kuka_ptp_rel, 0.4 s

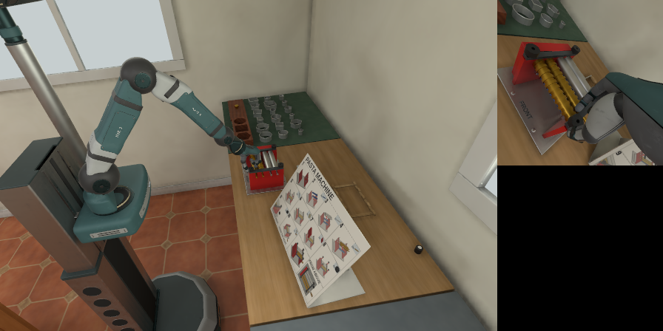R joints -20 32 116 -5 0, 564 201 132, -1 -1 -100, 94 35 -1, 18, tips 8 22 124, 15 66 125, 7 44 74. Torso joints 730. Base. Camera 462 -708 865, 8 78 -62, 98 -16 -8

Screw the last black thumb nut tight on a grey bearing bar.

PTP_REL {A1 0.50, A2 -0.61, A3 1.06, A4 -0.41, A5 -0.11}
GRIP(10.8)
SET_thumb({thumb_x 0.8, thumb_y 0.6, thumb_z 0.1})
SET_base({forward 0.0, left 0.0, turn_left 0.13})
